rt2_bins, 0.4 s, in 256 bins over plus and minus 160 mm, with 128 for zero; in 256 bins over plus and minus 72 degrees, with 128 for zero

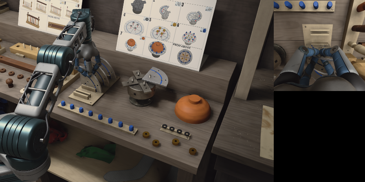R 391 330 101, 0 0 -100, -3 100 0, 10, tips 0 -14 156, 13 0 156, 0 15 156, -15 0 157. Base. Camera 306 -744 786, 22 77 -60, 96 -28 0

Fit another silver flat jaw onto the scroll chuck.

0 130 128 169 128 128 128 255 128 128 128 128 128 128 128 128 128 128 128 128 128 128 128
